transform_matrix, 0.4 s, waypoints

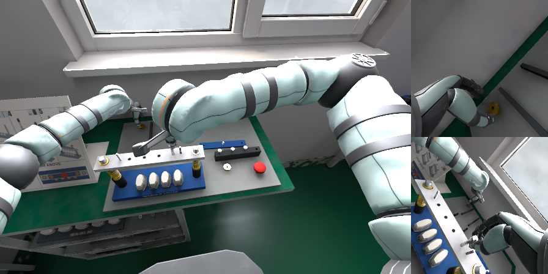R 423 25 223, 1 1 -100, 96 26 1, 4, tips 14 30 105, 20 51 106, 5 43 105. L 706 180 61, 0 0 -100, -100 3 0, 44, tips 13 -11 105, 20 -67 105, 5 -67 105. Base. Head -9 41. Camera 150 -12 550, 64 -12 -76, -16 -99 2
right matrix: -0.265 0.964 0.007 0.423 0.964 0.264 0.012 0.025 0.009 0.010 -1.000 0.223; gripper: 0.004; thumb: 0.014 0.030 0.105; index: 0.020 0.051 0.106; middle: 0.005 0.043 0.105
left matrix: -0.025 -1.000 0.003 0.706 -1.000 0.025 0.000 0.180 0.000 -0.003 -1.000 0.061; gripper: 0.044; thumb: 0.013 -0.011 0.105; index: 0.020 -0.067 0.105; middle: 0.005 -0.067 0.105
base: 0.000 0.000 0.000
head: -0.161 0.715

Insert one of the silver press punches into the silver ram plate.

right matrix: -0.265 0.964 0.005 0.423 0.964 0.265 0.012 0.024 0.011 0.008 -1.000 0.221; gripper: 0.000; thumb: 0.014 0.040 0.102; index: 0.018 0.041 0.102; middle: 0.005 0.041 0.104
left matrix: -0.023 -1.000 -0.005 0.706 -1.000 0.023 0.013 0.179 -0.013 0.006 -1.000 0.061; thumb: 0.013 -0.010 0.105; index: 0.020 -0.068 0.105; middle: 0.005 -0.068 0.105
